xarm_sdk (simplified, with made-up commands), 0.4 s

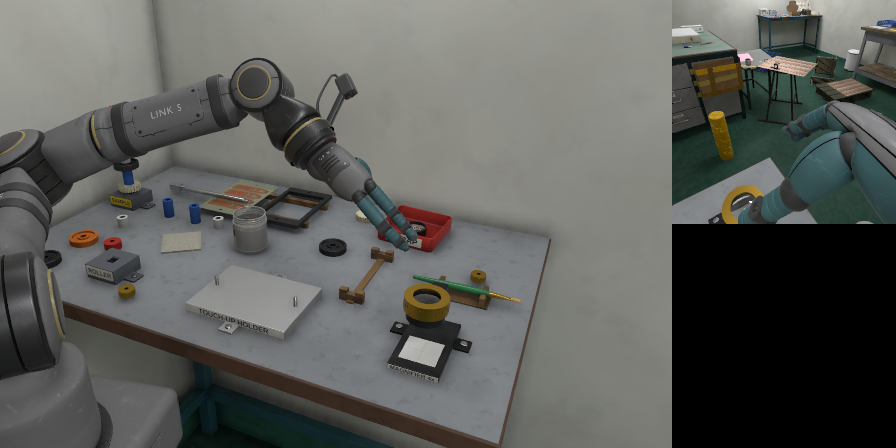R 325 -318 214, 28 -62 -73, -91 -41 0, 81, tips 13 -9 104, 17 85 106, 3 88 105. Base. Camera -274 -381 505, 87 19 -45, 22 -98 1
arm.set_servo_cartesian([324.9, -318.2, 213.9, -179.9, -42.9, -65.6])
arm.set_gripper_position(850)
arm.move_thumb(12.5, -8.6, 103.7)
arm.move_index(17.5, 84.5, 105.7)
arm.move_middle(3.4, 88.2, 104.9)
base.move(0.0, 0.0, 0.0)

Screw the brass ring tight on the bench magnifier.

arm.set_servo_cartesian([323.7, -316.4, 216.2, -180.0, -44.8, -65.3])
arm.move_thumb(12.9, -8.7, 103.5)
arm.move_index(17.4, 87.2, 104.6)
arm.move_middle(3.5, 88.9, 105.5)
base.move(0.1, 0.0, 0.0)
